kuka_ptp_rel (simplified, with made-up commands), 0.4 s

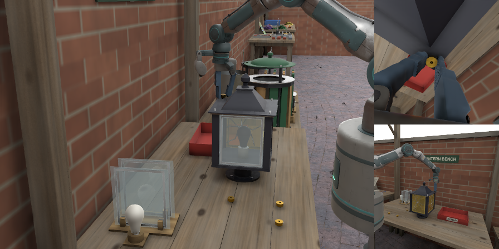R joints 28 51 69 0 59 33, 641 -328 307, 1 -1 -100, 88 48 1, 22. Torso joints 301. Base. Camera 166 1273 684, 35 -89 -29, -93 -36 -1

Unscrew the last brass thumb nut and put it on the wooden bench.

PTP_REL {A1 -0.03, A2 -1.40, A3 2.74, A4 0.03, A5 -1.14, A6 -50.19}
GRIP(18.3)
